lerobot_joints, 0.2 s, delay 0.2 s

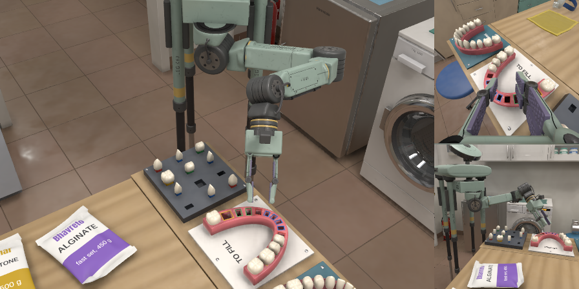R joints -76 96 71 112 107 68 -41, 818 154 87, 74 1 -67, 1 -100 -1, 35. Torso joints 603. Base. Camera 1604 107 933, -75 -5 -66, -8 100 1
{"j1.pos": -76.0, "j2.pos": 96.1, "j3.pos": 71.1, "j4.pos": 111.5, "j5.pos": 107.3, "j6.pos": 67.9, "j7.pos": -40.7, "grip.pos": 30, "t1.pos": 602.8, "forward.pos": 0.0, "left.pos": 0.0, "turn_left.pos": 0.0}

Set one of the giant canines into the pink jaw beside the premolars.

{"j1.pos": -73.9, "j2.pos": 101.9, "j3.pos": 71.5, "j4.pos": 122.6, "j5.pos": 114.3, "j6.pos": 81.7, "j7.pos": -70.0, "grip.pos": 30, "t1.pos": 603.2, "forward.pos": 0.0, "left.pos": -0.1, "turn_left.pos": 0.0}
